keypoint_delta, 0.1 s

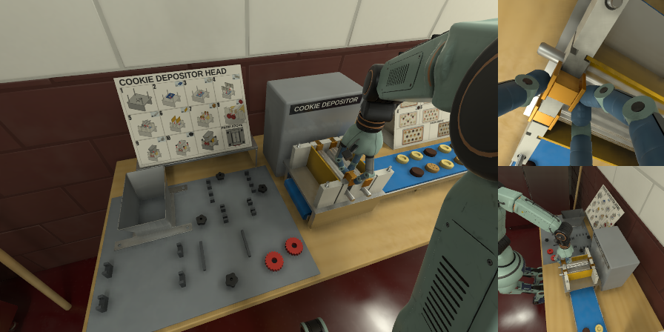R 288 439 426, 2 100 -1, -28 2 96, 18, tips 0 -38 147, 7 3 146, -5 3 147. Base. Camera 1437, 0 70 71, 100 0 0

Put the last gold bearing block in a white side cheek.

R500509500496500514504500486t500509498i490495493m511493493 B500500500
